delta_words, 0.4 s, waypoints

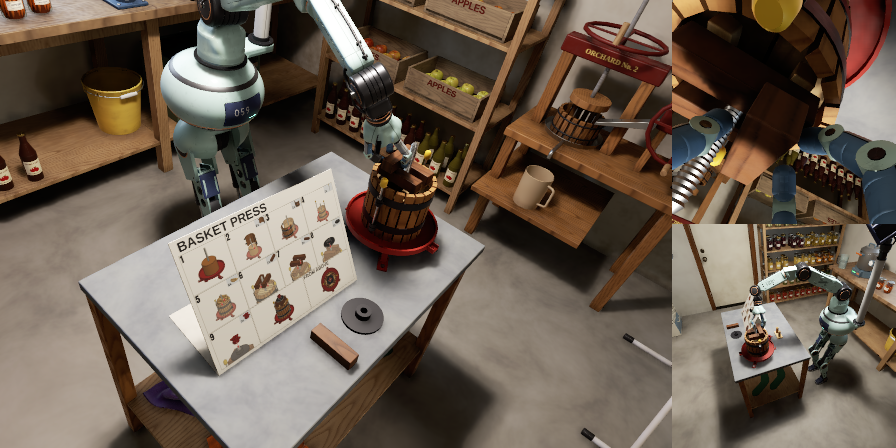R 231 634 999, 37 86 34, -74 6 67, 43, tips 0 -49 147, 17 10 146, -17 10 146. Base. Camera 1634, 10 66 74, 99 -15 0

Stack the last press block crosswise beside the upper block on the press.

R left 1 up 29 away 1 open 1t500500500i501501500m500500500
